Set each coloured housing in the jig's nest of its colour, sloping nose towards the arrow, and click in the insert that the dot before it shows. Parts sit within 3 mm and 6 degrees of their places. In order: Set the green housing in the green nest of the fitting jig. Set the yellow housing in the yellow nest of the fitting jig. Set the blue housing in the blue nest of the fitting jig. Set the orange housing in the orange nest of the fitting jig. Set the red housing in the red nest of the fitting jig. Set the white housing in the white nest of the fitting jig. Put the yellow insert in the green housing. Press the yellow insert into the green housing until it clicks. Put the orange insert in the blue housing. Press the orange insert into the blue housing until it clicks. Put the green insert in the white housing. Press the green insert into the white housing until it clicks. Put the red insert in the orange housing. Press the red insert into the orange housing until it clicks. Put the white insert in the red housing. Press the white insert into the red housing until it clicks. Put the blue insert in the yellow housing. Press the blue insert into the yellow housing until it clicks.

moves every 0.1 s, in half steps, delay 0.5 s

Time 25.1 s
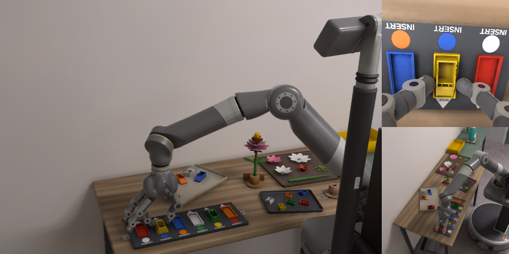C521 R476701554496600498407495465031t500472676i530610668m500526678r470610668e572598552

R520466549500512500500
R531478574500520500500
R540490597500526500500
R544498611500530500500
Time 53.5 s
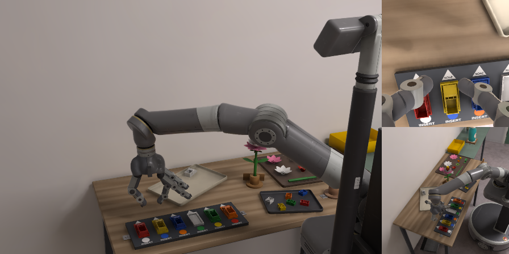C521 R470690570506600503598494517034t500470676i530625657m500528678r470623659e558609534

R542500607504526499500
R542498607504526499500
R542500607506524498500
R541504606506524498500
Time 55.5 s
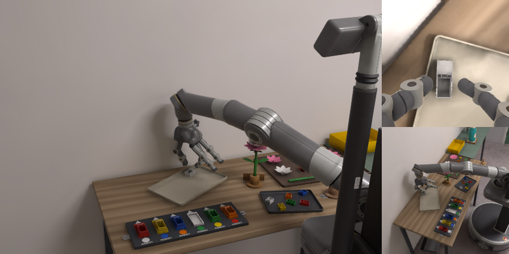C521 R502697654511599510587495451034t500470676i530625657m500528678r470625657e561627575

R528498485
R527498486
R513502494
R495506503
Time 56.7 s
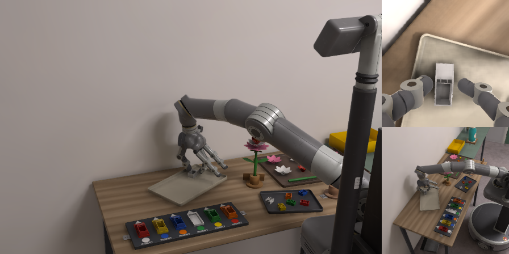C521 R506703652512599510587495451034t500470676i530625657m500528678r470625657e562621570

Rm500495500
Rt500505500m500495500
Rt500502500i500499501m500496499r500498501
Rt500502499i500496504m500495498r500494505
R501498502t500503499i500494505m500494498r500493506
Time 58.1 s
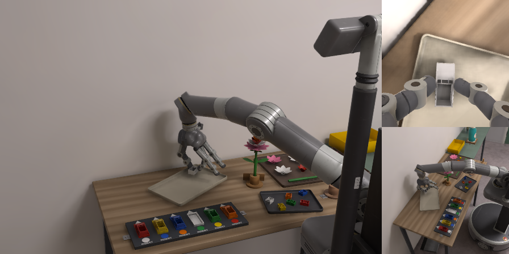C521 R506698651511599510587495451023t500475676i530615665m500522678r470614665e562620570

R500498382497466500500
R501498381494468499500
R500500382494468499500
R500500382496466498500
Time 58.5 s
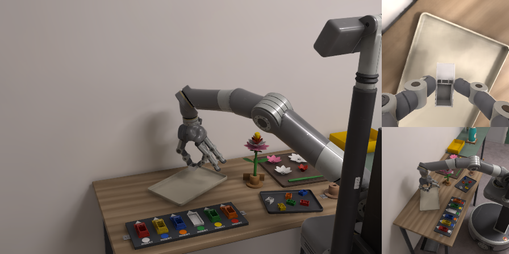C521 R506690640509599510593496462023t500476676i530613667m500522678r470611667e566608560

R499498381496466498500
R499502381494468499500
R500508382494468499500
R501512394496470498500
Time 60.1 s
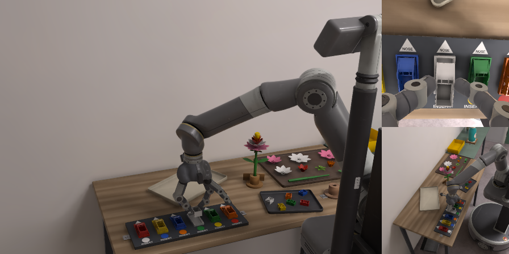C521 R505694565503600506594495534023t500476676i530612667m500522678r470611667e587582527

R501510502
R500504503503500500500
R500502500511500505500
R503502493516500506500
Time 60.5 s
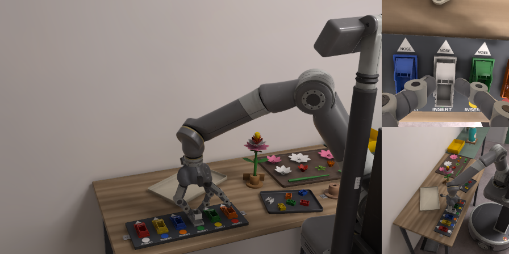C521 R506697564502600506593496536023t500476676i530612667m500522678r470611667e585583528

R501502494511500505500
hold
R501500502
hold
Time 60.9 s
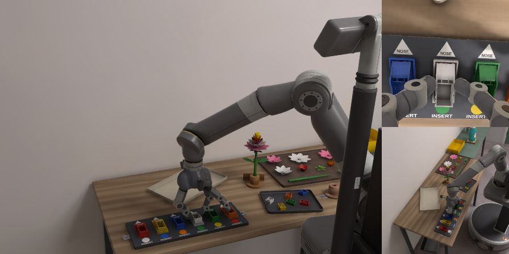C521 R505700565502600506593496536023t500476676i530612667m500522678r470611667e584584528

hold
hold
Rt500502500i500502498m500498500
R500502500t500501500i500501500m500499500
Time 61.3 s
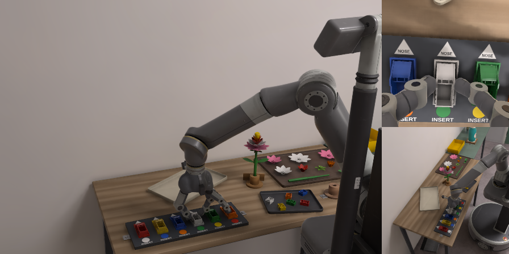C521 R505701564499599514593496535023t500476676i530612667m500522678r470611667e586583525

Rt500498500i500501500m500501500
Rt500497500m500503500
Rt500495500m500504500
Rm500504500
hold
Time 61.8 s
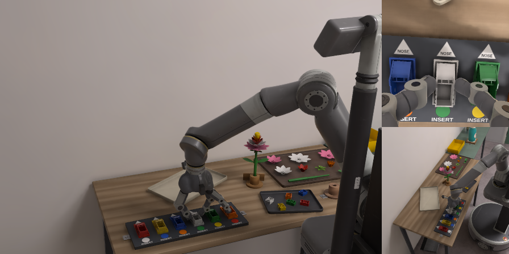C521 R506701564499599514593496535023t500476676i530611668m500522678r470611667e586582525

R500498500
R500488500
R503476500i500502499r500501499
R510464503i500507495r500507495
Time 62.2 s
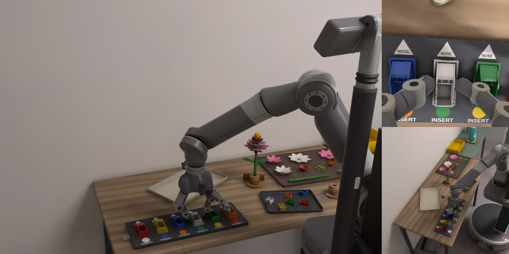C521 R506701564499599514593496535030t500472676i530612668m500525678r470611667e586583525

R519458506500502500500i500507494r500510493
R543464511499504498500i500508494
R569472517497504500500i500508493r500507494
R595484526496506501500i500509492r500505496
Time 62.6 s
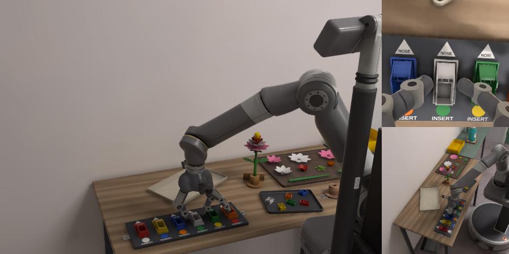C521 R506700564499599514593496535033t500470676i530612668m500527678r470611667e587582525

R614494532494508499500i500508493
R620500535493508497500i500505496
R622500533492508499500i500505496
R622500533492508499500i500502498
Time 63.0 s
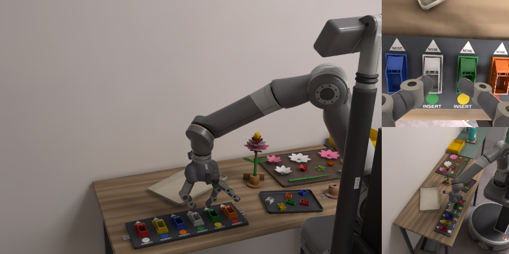C521 R513692566499599513594496534034t500470676i530616664m500527678r470620661e594578525

R622502533494508499500
R622510533494508499500
R622518533493508497500i500502498
R608528531495508496500
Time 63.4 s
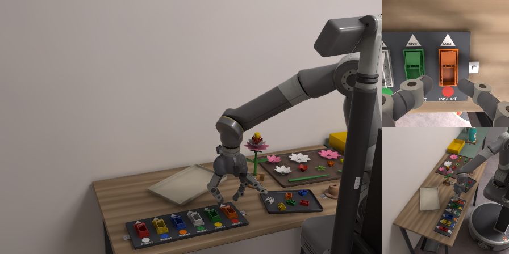C521 R538690573499600509596498528034t500470676i530624658m500527678r470625657e612572529

R592536526496506498500e533500506
R564532518496504498500
R540522511
R516512506500502497500
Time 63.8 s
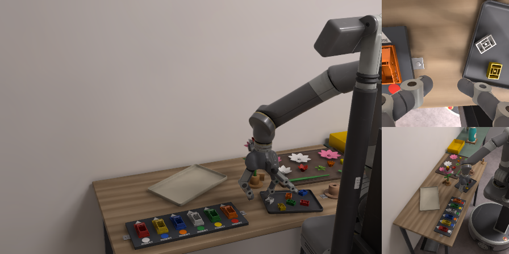C521 R565692580499600503597500523034t500470676i530623659m500527678r470625657e633569532

R506504501
hold
hold
R498512501t500501500i500502498m500499500
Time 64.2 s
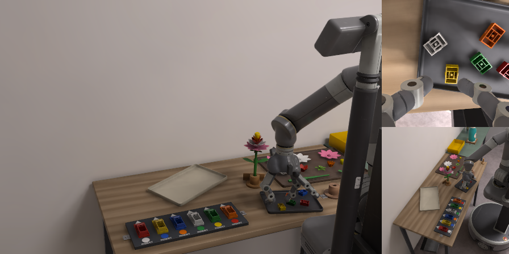C521 R583699585499600499598501519034t500470676i530623659m500527678r470625657e641569533

R501526502t500504499i500501499m500494498r500499501
R501526502t500503500i500502498m500497500r500500499
R500518500t500504499i500502498m500494498r500499501
R500510500t500500501i500503497m500501500r500500499
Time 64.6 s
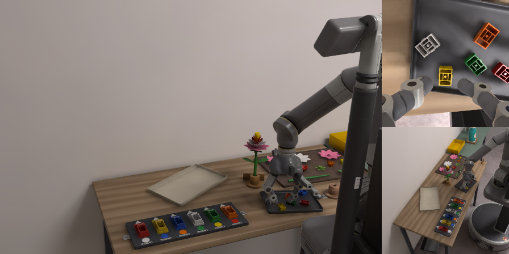C521 R585700585500600500598500518034t500470676i530623659m500527678r470625657e641569533

Rt500501500i500504496m500501500r500504497
Rt500499501m500502501r500503497
hold
Rr500501499
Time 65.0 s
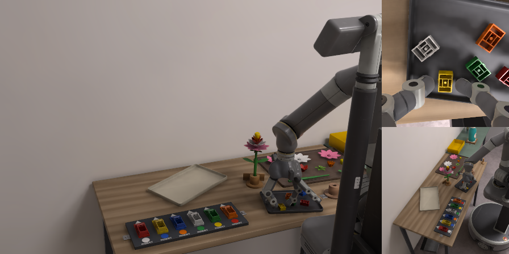C521 R585704586500600500598500518028t500473676i530622660m500524678r470623658e636569533

hold
Rt500501500i500503497m500499500
Rt500505500m500495500
R502502499
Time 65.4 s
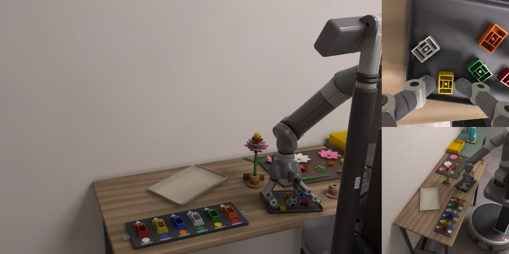C521 R584705586500600500598500518027t500474676i530622660m500524678r470624657e635569534

Rm500495500
Rt500502500m500499500
Rt500502499i500502498m500496499r500497503
Rt500502499i500500499r500494505
Ri500499500r500494505
hold
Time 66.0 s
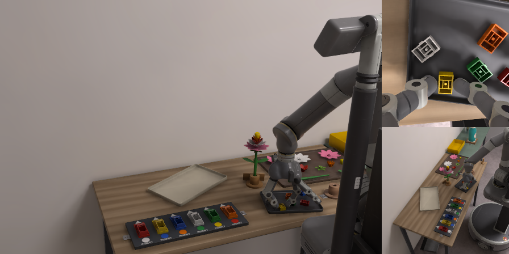C521 R584705586500600500598500518020t500477676i530621661m500520678r470625657e635569534

Rt500502500i500502499r500495504
R500500500r500495504
hold
R500490500
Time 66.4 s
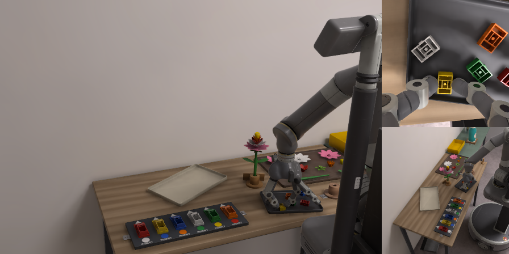C521 R584705586500600500598500518018t500478675i530618663m500519678r470621660e635569534

R500476500i500499500
R493458497
R484444494502498499500t500503499i500497502
R459448487502496496500i500496503
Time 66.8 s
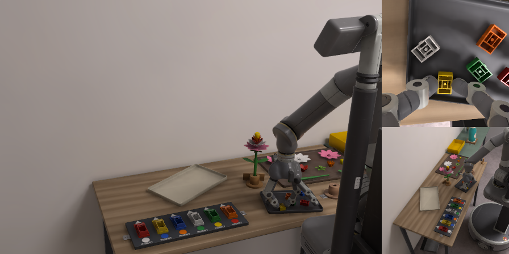C521 R584705586500600500598500518017t500478676i530617663m500519678r470615665e635569534

R433460479502494496500
R409478472503492493500
R394492468504492492500
R384500465505492494500
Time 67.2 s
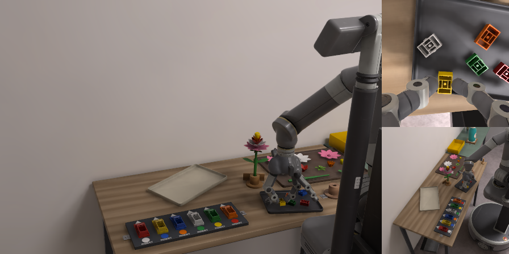C521 R583698585500600500598500518017t500478676i530616663m500519678r470614666e640569533

R383502463504492495500
R386504464504490495500e400518483
R384510465505490494500
R392514466505492497500
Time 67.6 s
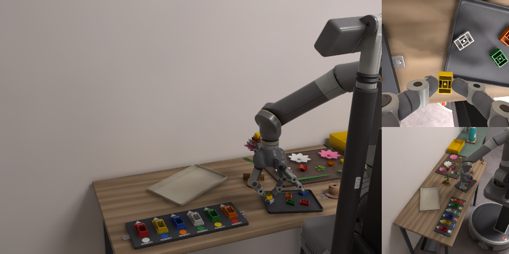C521 R567690580505600503597495523017t500478676i530613666m500519678r470614666e637569532

R408518470503494498500
R432518480503494498500
R456516487
R479508495501498502500
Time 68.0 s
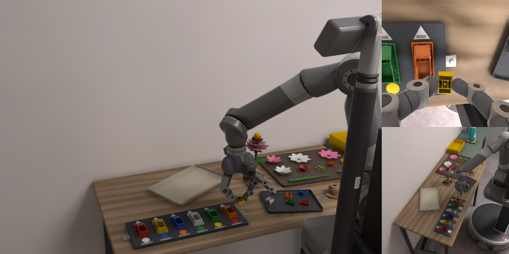C521 R541691572510599507595488529017t500478676i530613666m500519678r470614666e614571530

hold
hold
hold
hold
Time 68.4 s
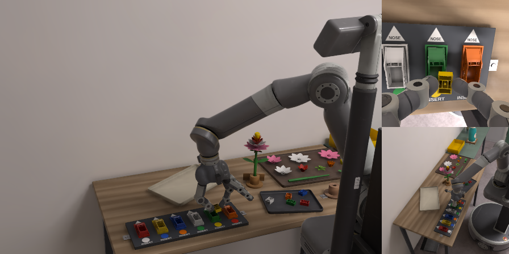C521 R523695566514598511593483534017t500478676i530613666m500519678r470614666e594578526

hold
R501498502
hold
hold
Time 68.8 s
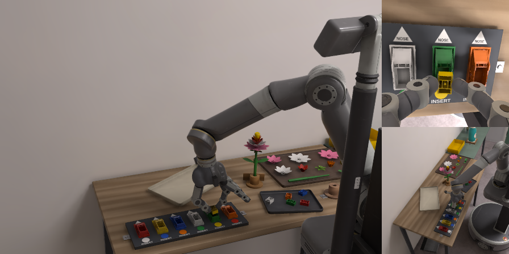C521 R521695565513599511593484534017t500478676i530613666m500519678r470614666e592579526

R501504502
R500510503
R501510502
R500508500
R499506498
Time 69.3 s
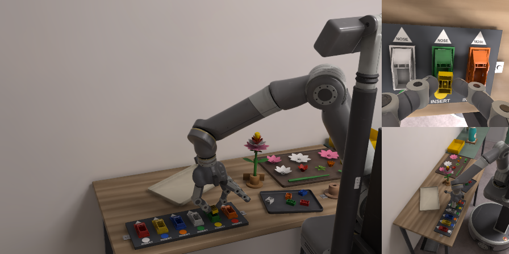C521 R521695566513599511593484534017t500478676i530613666m500519678r470614666e593579526

R497504500
R499504498
R502504499
R502504499
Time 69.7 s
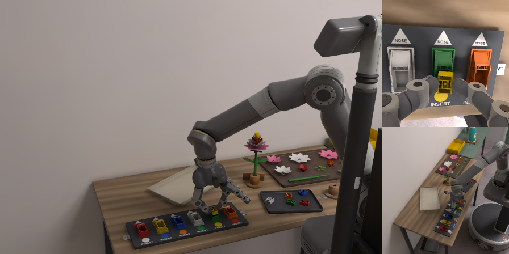C521 R521697566513599511593484534017t500478676i530613666m500519678r470614666e592579526

R503502498
R503502498
R502502499
hold
